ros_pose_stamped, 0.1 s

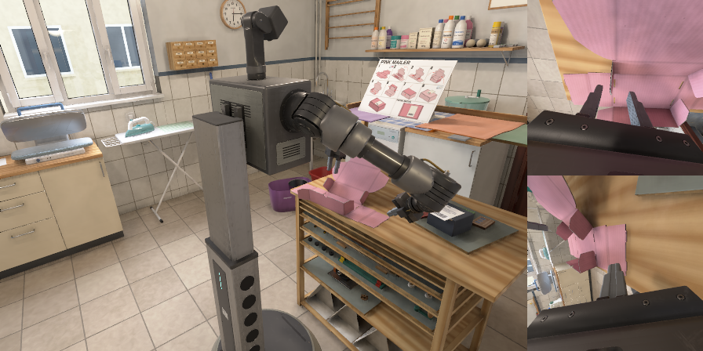R 504 -260 925, 11 75 -65, 23 -65 -72, 0. L 582 142 977, -16 2 -99, -14 -99 0, 44. Base. Camera -544 -895 1609, 51 76 -40, 82 -57 -6
right_pose: {position: {x: 0.5039, y: -0.2603, z: 0.9254}, orientation: {x: -0.904, y: -0.084, z: -0.096, w: 0.407}}
right_gripper: {position: 0.0000}
left_pose: {position: {x: 0.5819, y: 0.1422, z: 0.9770}, orientation: {x: -0.994, y: 0.070, z: 0.082, w: 0.005}}
left_gripper: {position: 0.0438}
base: {forward: 0.0000, left: 0.0000, turn_left: 0.000}

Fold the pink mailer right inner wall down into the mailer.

right_pose: {position: {x: 0.5043, y: -0.2603, z: 0.9251}, orientation: {x: -0.904, y: -0.084, z: -0.096, w: 0.408}}
left_pose: {position: {x: 0.5783, y: 0.1426, z: 0.9599}, orientation: {x: -0.996, y: 0.043, z: 0.074, w: 0.007}}
